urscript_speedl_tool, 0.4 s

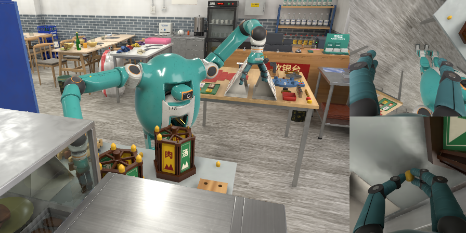R -376 723 944, 0 100 0, 64 0 -77, 8, tips 0 -12 144, 12 13 146, -12 14 146. L 408 386 1386, 0 100 0, -92 0 -39, 126, tips 0 75 145, 12 -74 147, -12 -74 147. Base. Camera 756, 0 39 92, 100 0 0

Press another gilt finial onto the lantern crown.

speedl(in_tool([0.000, 0.000, -0.039, 0.00, 0.00, 0.00]), a=5) # right
rq_move(255) # right
set_thumb([0.000, 0.000, 0.000]) # right
set_index([0.000, 0.000, 0.000]) # right
set_middle([0.000, 0.000, 0.000]) # right
speedl(in_tool([0.000, 0.000, 0.000, 0.00, 0.00, 0.00]), a=5) # left
rq_move(0) # left
set_thumb([0.000, 0.000, 0.000]) # left
set_index([0.000, 0.000, 0.000]) # left
set_middle([0.000, 0.000, 0.000]) # left
set_base([0.000, 0.000, 0.000])
